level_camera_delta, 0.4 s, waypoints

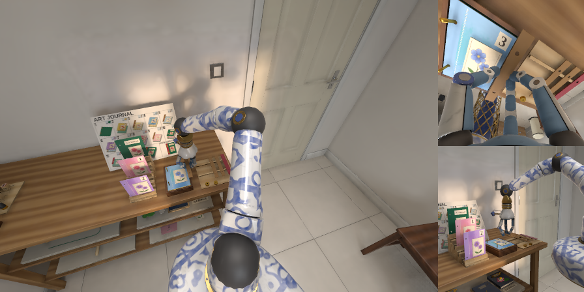R -147 699 575, 1 100 0, 95 -1 30, 12, tips 0 -30 146, 6 2 147, -5 2 147. Base. Camera 1601, 0 70 72, 100 0 0

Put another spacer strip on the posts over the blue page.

R427495473499500501498t500507498i487494492m513494492 B500500500
